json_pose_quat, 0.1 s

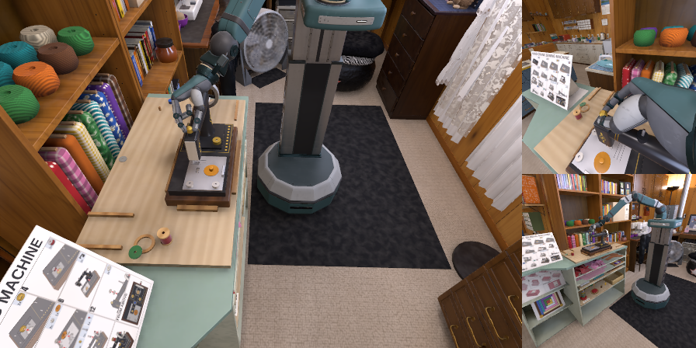R 712 -455 1110, 70 12 -71, 15 -99 -2, 2, tips 17 35 124, 18 59 125, 6 45 63. Base. Camera 1306 -270 1606, -66 1 -75, -1 100 2
{"arm": {"position": [0.712, -0.455, 1.110], "rotation": [0.038, -0.922, -0.067, -0.380], "gripper": 0.002, "thumb": [0.017, 0.035, 0.124], "index": [0.018, 0.059, 0.125], "middle": [0.006, 0.045, 0.063]}, "base": [0.000, 0.000, 0.000]}

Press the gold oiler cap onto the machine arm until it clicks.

{"arm": {"position": [0.712, -0.455, 1.109], "thumb": [0.017, 0.033, 0.124], "index": [0.016, 0.061, 0.125], "middle": [0.006, 0.044, 0.063]}, "base": [0.000, 0.000, -0.001]}
